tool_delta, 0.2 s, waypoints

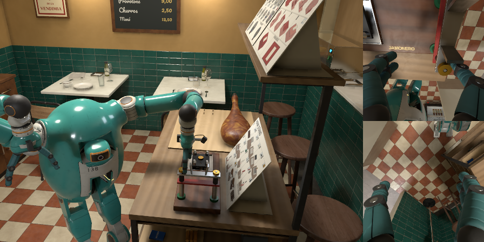R -483 574 815, 0 100 0, 73 0 69, 126, tips 0 -75 146, 12 74 147, -12 74 147. L 30 704 1083, -1 100 0, -10 0 -99, 102, tips 0 61 145, 12 -58 147, -12 -58 147. Base. Camera 1767, 1 42 91, 100 -1 0

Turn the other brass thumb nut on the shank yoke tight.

R501500499500500500500i500500500m500500500 L476494499500500500501t500499500i500500500m500500500 B500500500
